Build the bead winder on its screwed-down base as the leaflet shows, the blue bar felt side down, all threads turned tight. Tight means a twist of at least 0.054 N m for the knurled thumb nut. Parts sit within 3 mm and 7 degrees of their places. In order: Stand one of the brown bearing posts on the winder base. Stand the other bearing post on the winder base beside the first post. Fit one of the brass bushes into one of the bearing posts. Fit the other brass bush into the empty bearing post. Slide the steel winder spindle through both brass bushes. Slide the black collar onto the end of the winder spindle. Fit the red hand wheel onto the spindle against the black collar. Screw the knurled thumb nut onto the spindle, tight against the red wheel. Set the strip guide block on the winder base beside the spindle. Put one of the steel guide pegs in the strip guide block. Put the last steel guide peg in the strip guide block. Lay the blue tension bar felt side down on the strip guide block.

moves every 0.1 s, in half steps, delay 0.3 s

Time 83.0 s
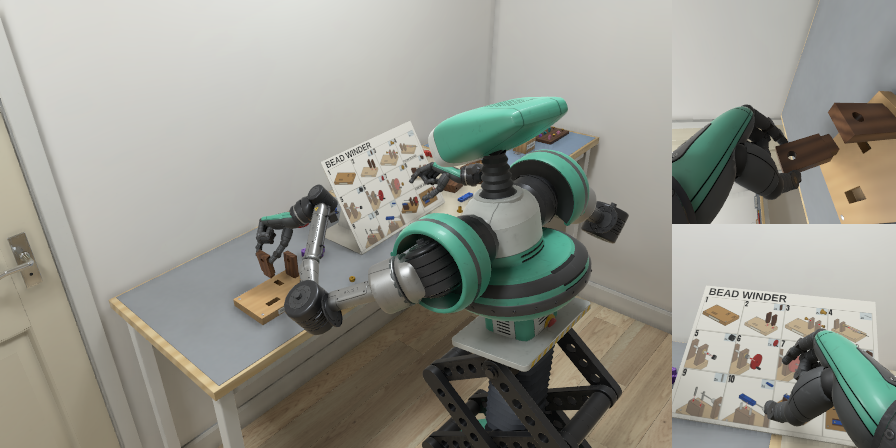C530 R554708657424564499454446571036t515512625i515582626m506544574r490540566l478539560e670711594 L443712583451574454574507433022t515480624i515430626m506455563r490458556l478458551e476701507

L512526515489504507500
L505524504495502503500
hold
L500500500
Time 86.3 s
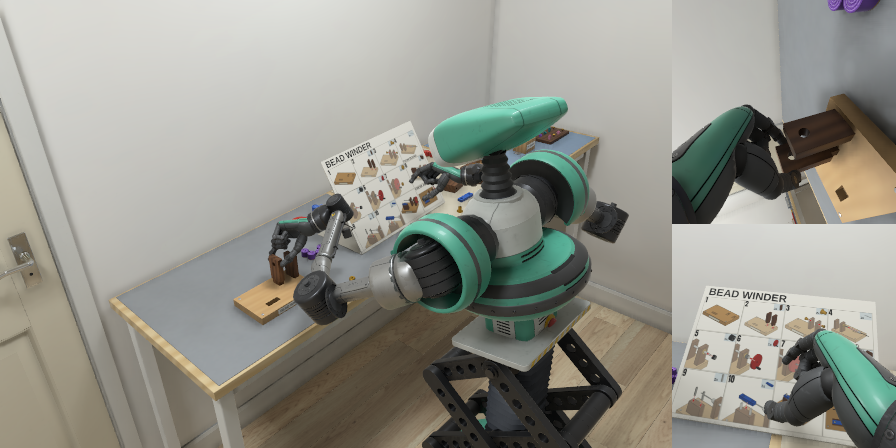C530 R554708657423564499454446571036t515512625i515582626m506544574r490540566l478539560e670711594 L449721588443558442570497429022t515480624i515430626m506455563r490458556l478458551e480702517

L500504500499498502500
L500512500
L500516500
L500514500
L500508500
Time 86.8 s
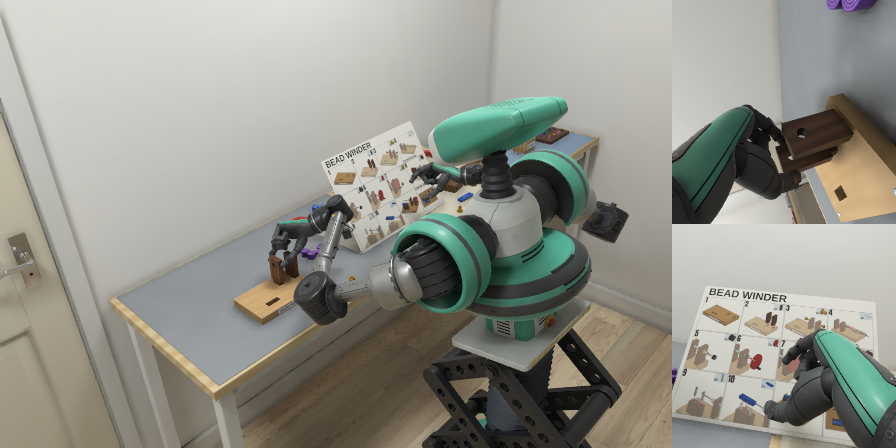C530 R554708657423564499454446571036t515512625i515582626m506544574r490540566l478539560e670711594 L449722588443557441571497429022t515480624i515430626m506455563r490458556l478458551e480702517

hold
hold
Lt501493499i501507499
Lt501500500i500501500
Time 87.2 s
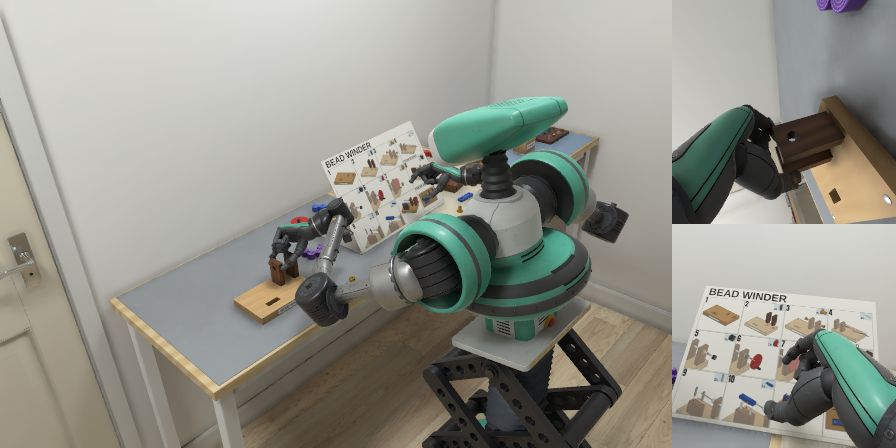C530 R554708657423564499454446571036t515512625i515582626m506544574r490540566l478539560e670711594 L449724588443557441571497429022t515480624i515430626m506455563r490458556l478458551e481703516

Lt500501500i500499500
Lt500501500i500498500
Lt500502500i500498500
Lt500502500i500497500
Lt500508500i500491500m500501504r500500503l500501501
Lt500506500m500501506r500501504l500502505
Lt500503500m500500507r500503505l500501504
Lm500500506r500501506l500501503
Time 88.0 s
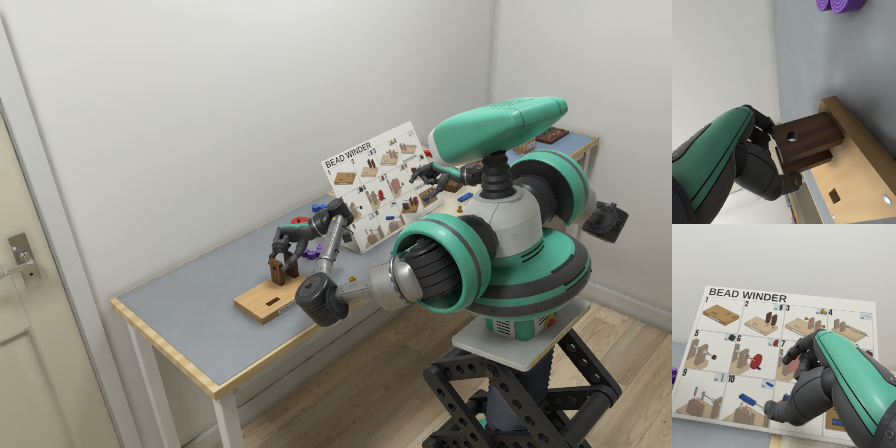C530 R554708657423564499454446571036t515512625i515582626m506544574r490540566l478539560e670711594 L449724588443557441571497429027t515483624i515427626m506455563r490458556l478458551e481703516

Lm500500505l500500502
Lm500501504r500499503
R502494501496500505500 L508492507r500500502l501500502
R506484506489500513500 L521478520m500500501
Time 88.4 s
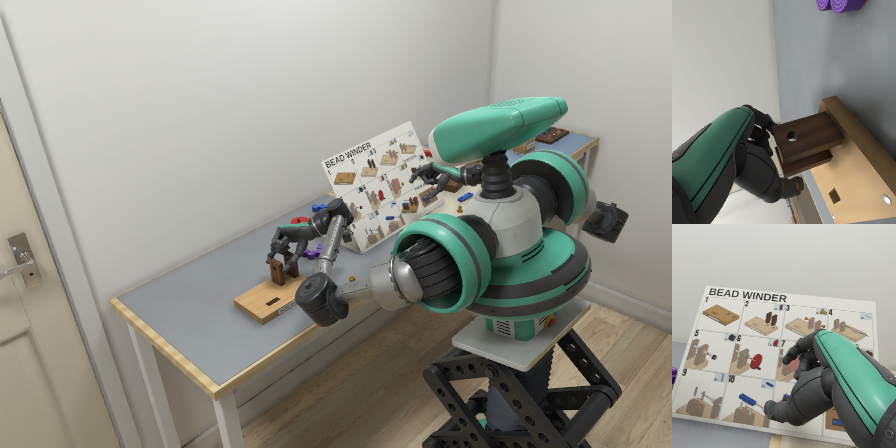C530 R554708657423564499454446571036t515512625i515582626m506544574r490540566l478539560e670711594 L449724588443557441571497429036t515488624i515419626m506456570r490460562l478460555e481703516

R511474510480500521500 L532454530500502500500t500494500i500505500r500501502l501501503e507476536
R515468511476500526500 L540428537500504500500t500489500i500511500r500500501e504466544
R517466512473500529500 L552430532500512500500t500488500i500512500
R515466511473500531500 L568460525499524497500t500496499i500504499
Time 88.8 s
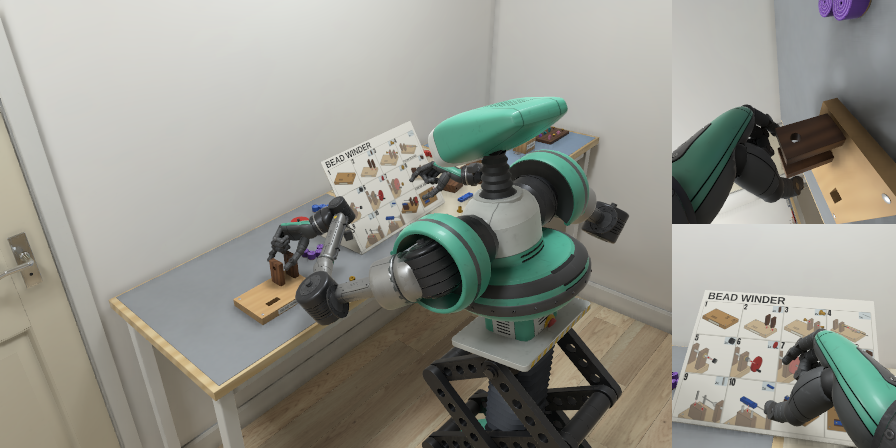C530 R554707657421561497456447572036t515512625i515582626m506544574r490540566l478539560e670711594 L450723590443557441571497429035t515488624i515419626m506457574r490460565l479460558e482703519

R515464511473500531500 L576486519499534496500t500501500i500503500
R513466511473500529500 L576500517499538496500t500498500
R513464511473500529500 L577506516499538496500t500497500i500506499r500500499l500500499
R515466511473500529500 L577506516500538494500t500499500i500501499r499500500l500499500
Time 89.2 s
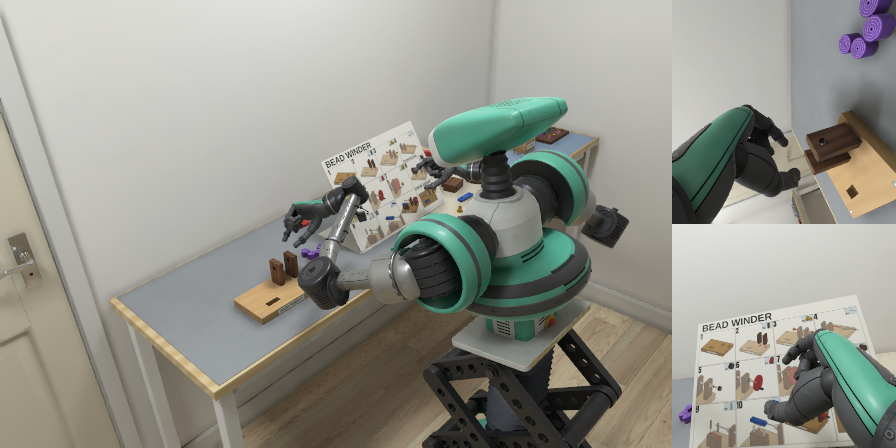C530 R557700659411543488466453582036t515512625i515582626m506544574r490540566l478539560e669714592 L461711597438558446564497423019t515477624i515430626m506457574r490460566l479461560e483698525

R515466511473502529500 L577506516500538494500t500499500i500502500
R513468511473502529500 L575506515499538496500t500499500i500498500
R511466510473500529500 L575506515497536495500e504504499
R511466510473500529500 L575506515497538495500r501500500l500501500
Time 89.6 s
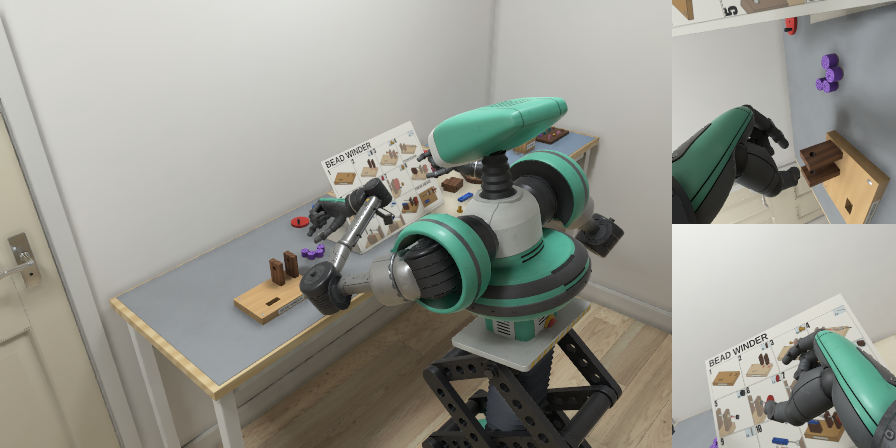C530 R559692662404520482475464590036t515512625i515582626m506544574r490540566l478539560e665719589 L476711601428560465541495409016t515476624i515433625m506457574r490460566l479461559e483701524

R513466511473500529500 L575504517499538496500
R514468509473502531500 L573508514500538494500
R514468509473502531500 L573506514500538494500
R512470508473500529500 L573506514499538496500
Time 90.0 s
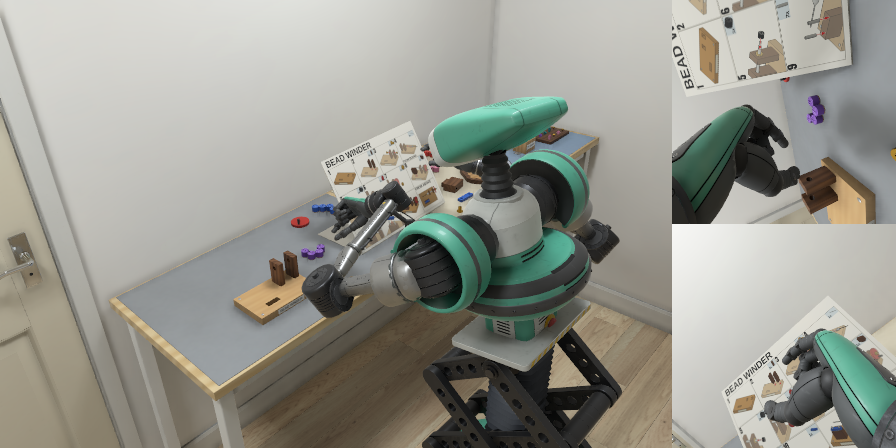C530 R562684664402496480482477596036t515512625i515582626m506544574r490540566l478539560e662722587 L492712605423562485514493401016t515475624i516432625m506456574r490460566l479461560e485703523

R511472510475500530500 L573506516499538496500
R513474511475500530500 L573506516499538496500
R515478511473500529500 L573506516500538494500
R515480511473498529500 L573506514500538494500e504500508
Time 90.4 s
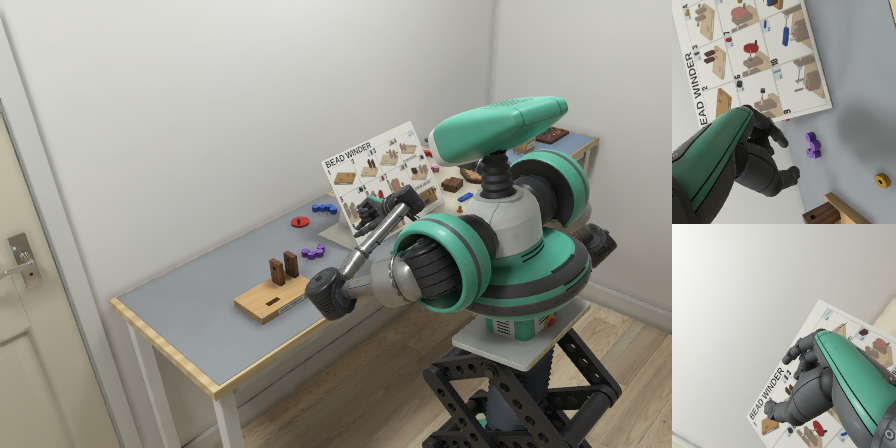C530 R565676666405472484486493599036t515512625i515582626m506544574r490540566l478539560e660724586 L507714609424564506487493401016t515475624i516431625m506456574r490460566l479461560e486705524

R516482514473498531500 L571506514499538496500
R518484515473498531500 L571504516499538496500
R518488515473500529500 L570504517497538495500
R518490515475500530500 L573506516497538495500
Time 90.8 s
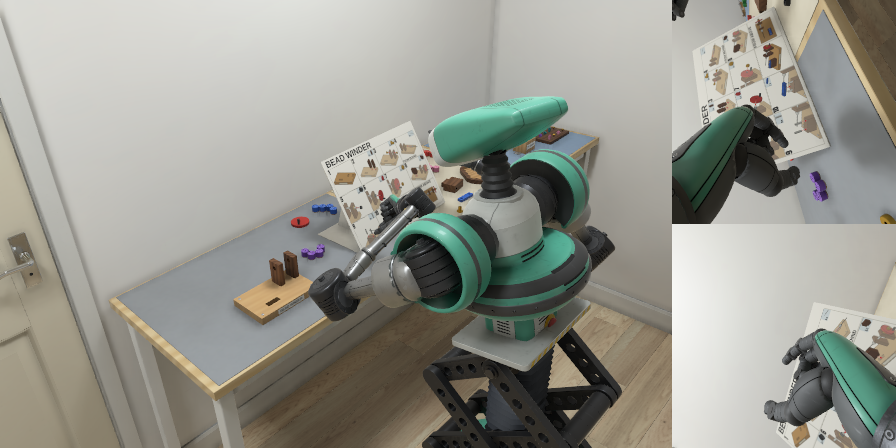C530 R568671669413451491485508599036t515512625i515582626m506544574r490540566l478539560e659725585 L523715613430567526460494408016t515475624i516431625m506456574r490460566l479461560e488706525

R520492515475498532500 L571506516500538494500
R522494516475498532500 L570506517500538494500
R522498516473498529500 L568506517499540496500
R522500516475496530500 L570506517499540496500
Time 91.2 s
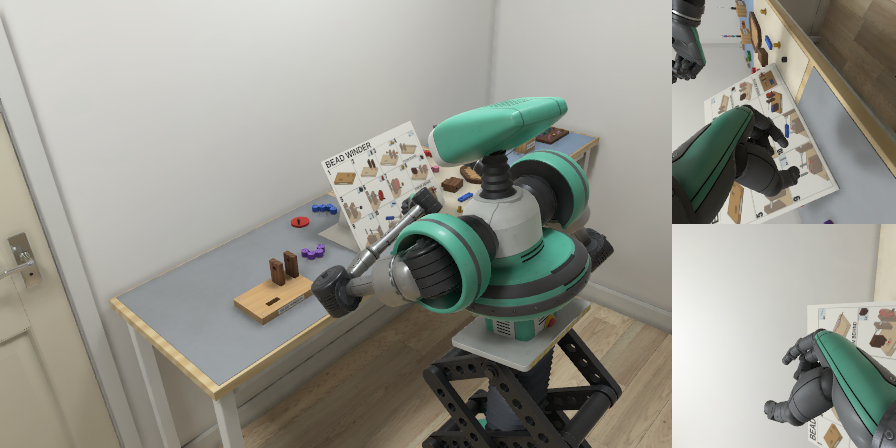C530 R572668672426432502481523595036t515512625i515582626m506544574r490540566l478539560e658727584 L538716617441569543437494422016t515475624i516431625m506456574r490460566l479461560e490706527

R523504518475496530500 L570506517500538494500
R525506519475498532500 L568506517500536494500
R525506519475498532500 L558504515499532496500
R525506519475496532500 L542504512499526497500
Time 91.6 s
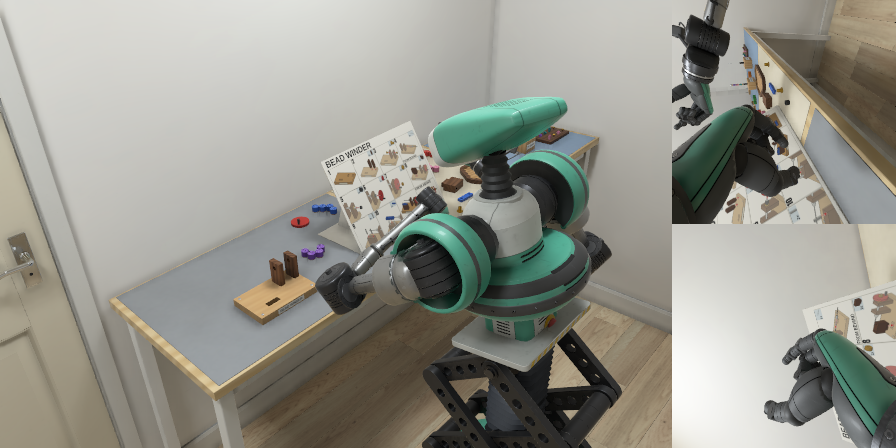C530 R577667676442420514472535589036t515512625i515582626m506544574r490540566l478539560e656728582 L554717621458571557418497443016t515475624i516431625m506456574r490460566l479461560e492706530

R525508519475496530500 L525502506501516498500
R527508520475496530500 L512500502
R527508520475498532500
R527506520475498532500
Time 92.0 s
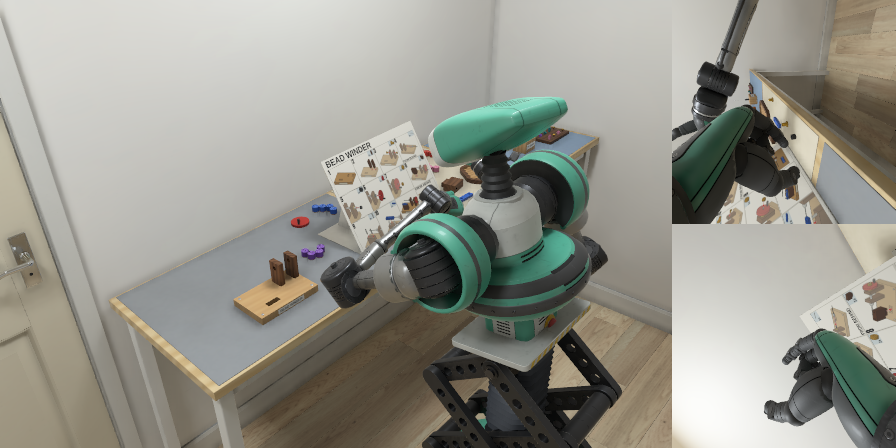C530 R583668681461413529462544581036t515512625i515582626m506544574r490540566l478539560e653730581 L566718625473572564407499463016t515475624i516431625m506456574r490460566l479461560e495705534

R525506519475496530500
R523506518475496530500e499498502
R523508518475496532500
R522510516475496532500
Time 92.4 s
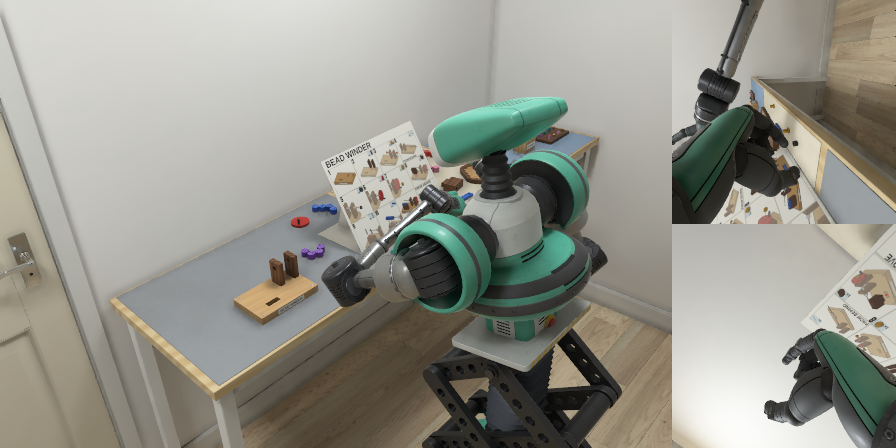C530 R590670686480413544450548572036t515512625i515582626m506544574r490540566l478539560e653730580 L568718625476572565406500465016t515475624i516431625m506456574r490460566l479461560e495705535

R520512515475496530500
R516512514475498530500
R513508511481498525500
hold
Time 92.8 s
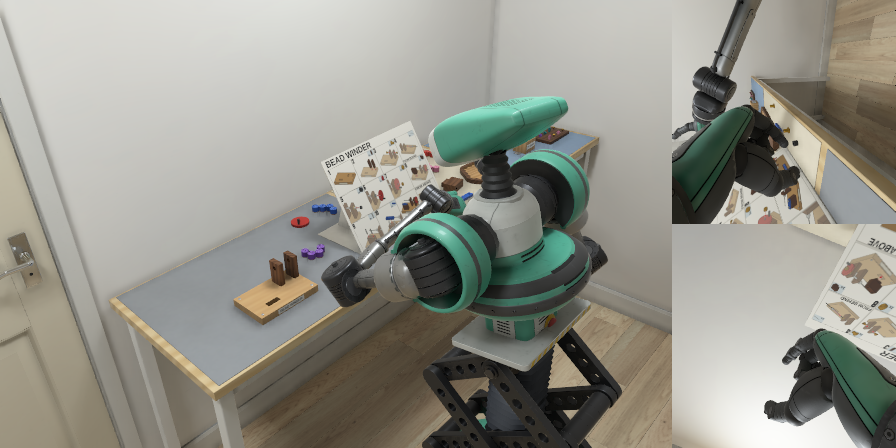C530 R595672690497419559437548562036t515512625i515582626m506544574r490540566l478539560e653730581 L568718625476572565406500465016t515475624i516431625m506456574r490460566l479461560e495705535

R502500501497500503500
hold
hold
hold
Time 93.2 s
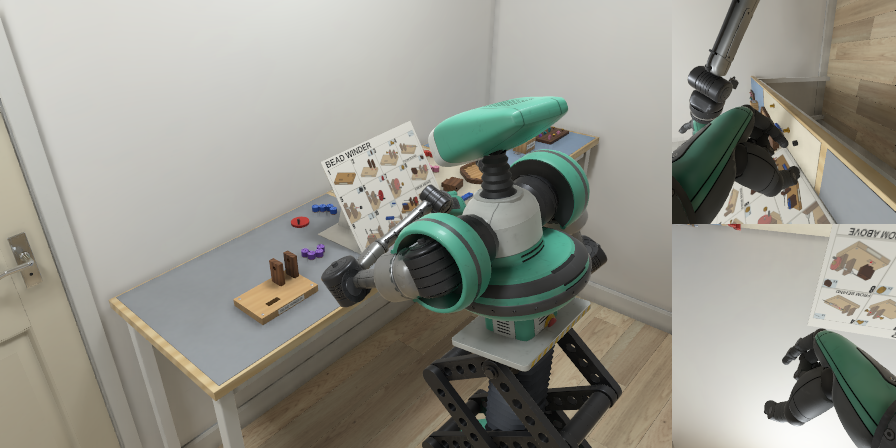C530 R598674693508428569429544554036t515512625i515582626m506544574r490540566l478539560e653730581 L568718625476572565406500465016t515475624i516431625m506456574r490460566l479461560e495705535

R506506502490498511500
R511512506479498525500
R510516508475498530500
R508516507475496530500
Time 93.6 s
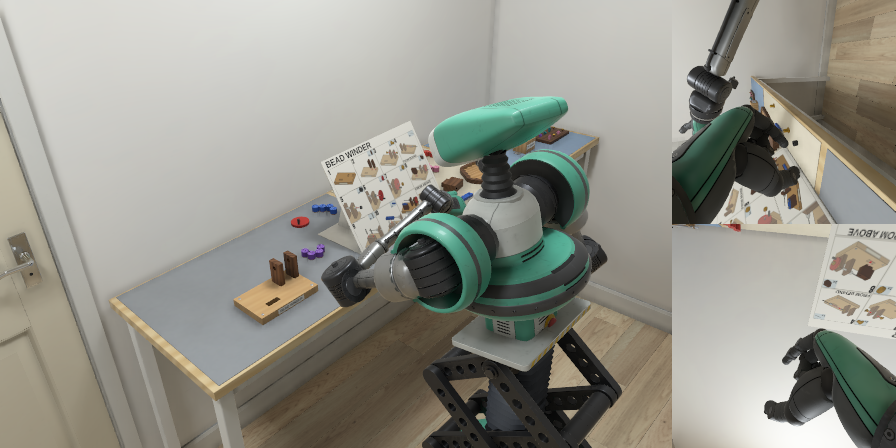C530 R598674693509429570429545554036t515512625i515582626m506544574r490540566l478539560e653730581 L568718625476572565406500465016t515475624i516431625m506456574r490460566l479461560e495705535

R507518504475496532500
R505520504475496532500
R504522501475496532500
R502524501475496530500
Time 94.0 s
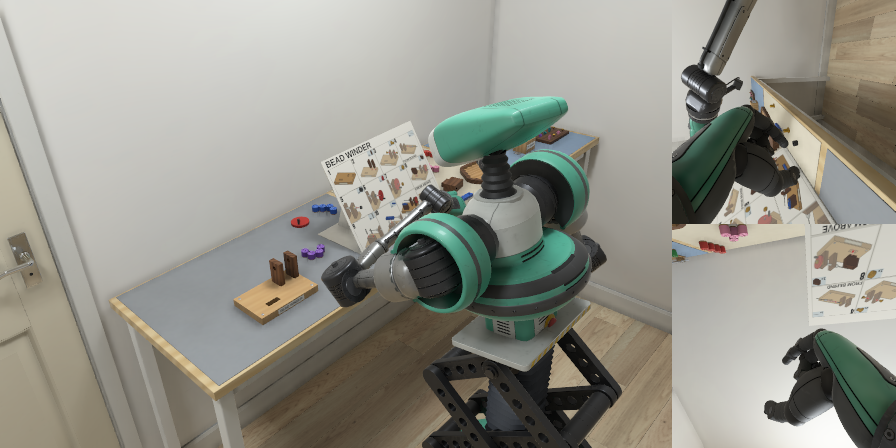C530 R601679695520445581419537545036t515512625i515582626m506544574r490540566l478539560e653730582 L568718625476572565406500465016t515475624i516431625m506456574r490460566l479461560e495705535

R498524499475498530500e480512497
R496526499475498530500e477512499
R495528496473496531500e480512495
R496528494475496532500
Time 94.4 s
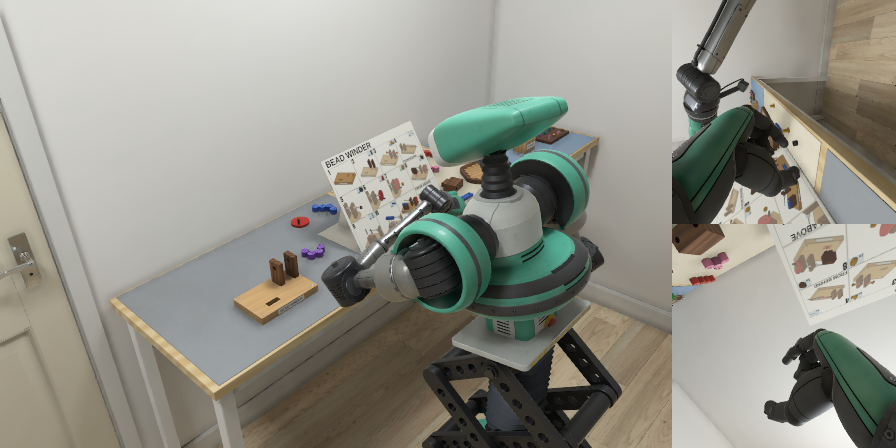C530 R601684695528466590411526537036t515512625i515582626m506544574r490540566l478539560e652731581 L568718625476572565406500465016t515475624i516431625m506456574r490460566l479461560e495705535

R496528494475496532500
R495530496475496530500
R495530496473496529500
R495530496473496529500
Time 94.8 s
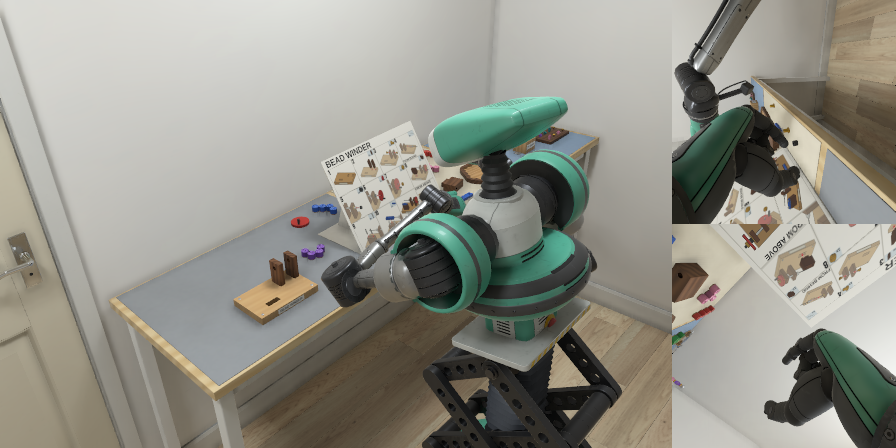C530 R600691695531490595406512532036t515512625i515582626m506544574r490540566l478539560e647733581 L568718625476572565406500465016t515475624i516431625m506456574r490460566l479461560e495705535

R493528496475498532500
R495528496475498532500
R494528494473496529500
R492526491473496529500e485506499
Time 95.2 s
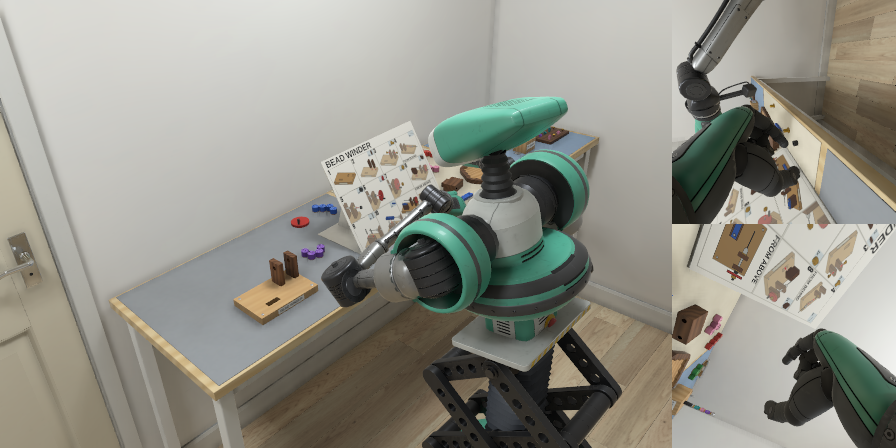C530 R599698694527514595404497528036t515512625i515582626m506544574r490540566l478539560e645734580 L568718625476572565406500465016t515475624i516431625m506456574r490460566l479461560e495705535

R493522489473496529500e481506500
R491520489473494529500e483504501
R490518486473494529500
R489516484471496528500
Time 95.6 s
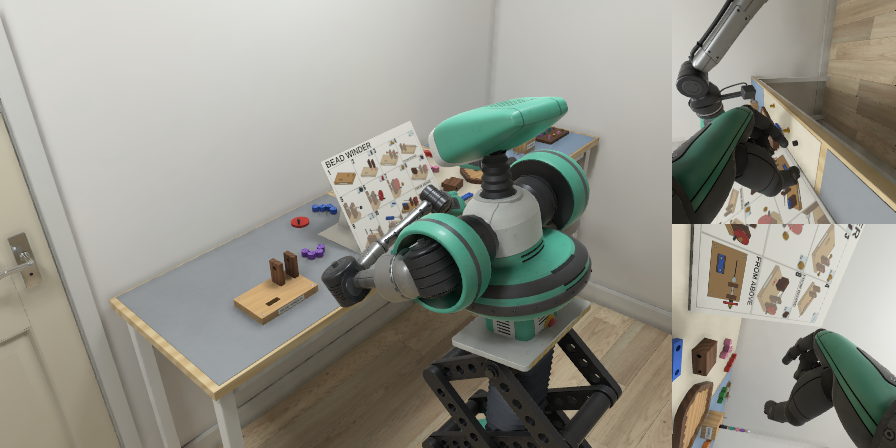C530 R597705692520537591406482528036t515512625i515582626m506544574r490540566l478539560e642735580 L568719625476572565406500465016t515475624i516431625m506456574r490460566l479461560e495705535

R489514484472494526500
R487512481472494526500
R486510478472494526500
R485508476471494528500
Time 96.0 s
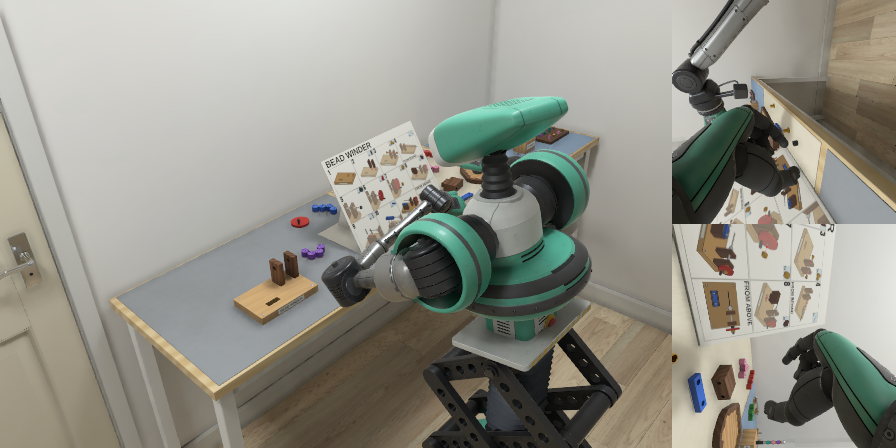C530 R595709689507557582410469530036t515512625i515582626m506544574r490540566l478539560e638736580 L568718625476572565406500465016t515475624i516431625m506456574r490460566l479461560e495705535

R483506475470492526500
R483504475470492526500e482502509
R482502473470492526500e480504508
R481500470470492526500e482504504
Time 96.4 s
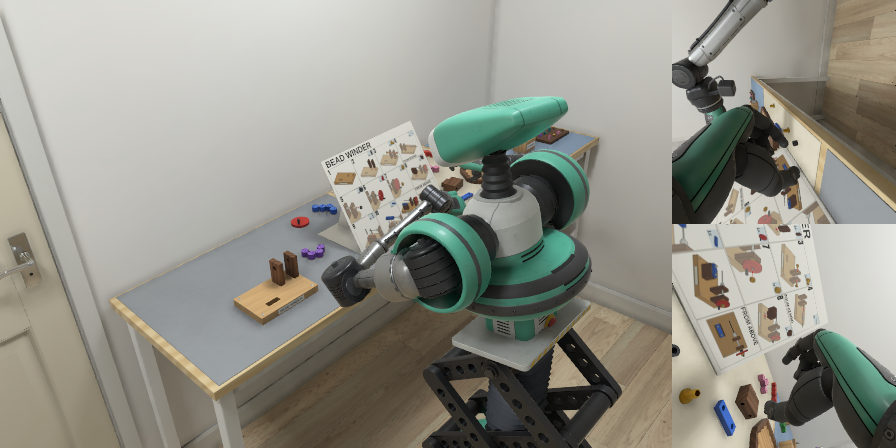C530 R591712683491572569416458533036t515512625i515582626m506544574r490540566l478539560e636737581 L568718625476572565406500465016t515475624i516431625m506456574r490460566l479461560e495705535

R479498468471490524500e484502505
R478496465471490524500
R478496465470490526500
R478496465470490526500e502500501
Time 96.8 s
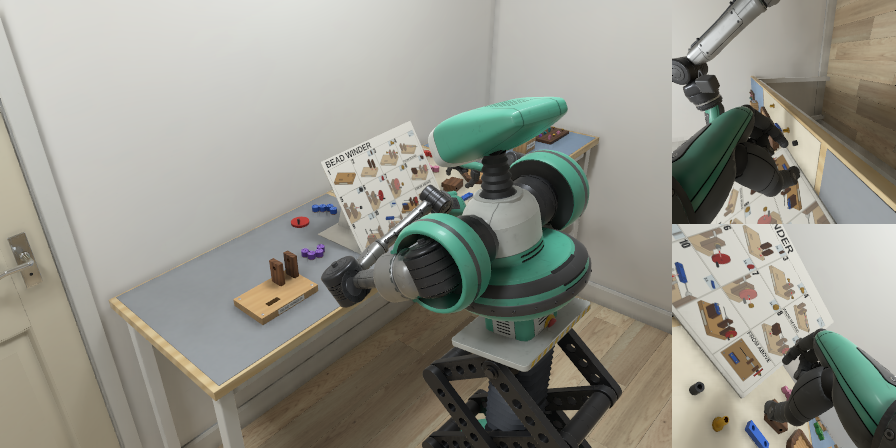C530 R586713677473582551422451538036t515512625i515582626m506544574r490540566l478539560e633737582 L568718625476572565406500465016t515475624i516431625m506456574r490460566l479461560e495705535

R477496467469490523500e517498499
R478498465469490523500e510500497
R478498465470490526500e503502492
R476498464470490526500e512500489
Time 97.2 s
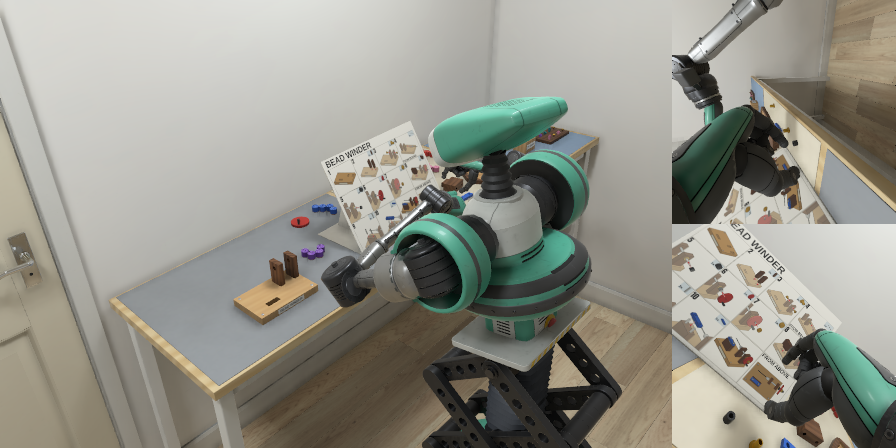C530 R581712669456584531428446544036t515512625i515582626m506544574r490540566l478539560e630738582 L568719625476572565406500465016t515475624i516431625m506456574r490460566l479461560e495705535

R475496466471490524500e510500489
R476496464471490524500e511500485
R478500465470490526500e515500482
R479500468471492524500e508502482
